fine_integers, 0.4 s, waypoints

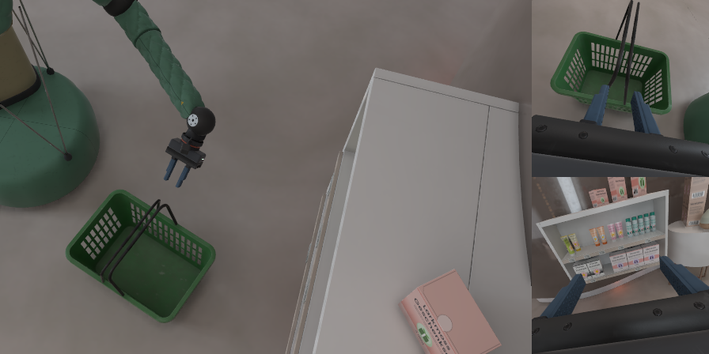R 675 -201 1097, 78 62 -11, 62 -78 1, 110. L 584 353 437, 37 -69 -62, -88 -47 -1, 34. Camera 1340 109 2193, -32 26 -91, 51 86 6
67458,-20129,109708,-19467,-6913,-17546,11000,58414,35346,43655,21243,-12873,10402,3395

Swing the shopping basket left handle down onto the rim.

67451,-20139,109731,-19460,-6925,-17560,11000,58676,34609,40365,21389,-13031,9981,3095
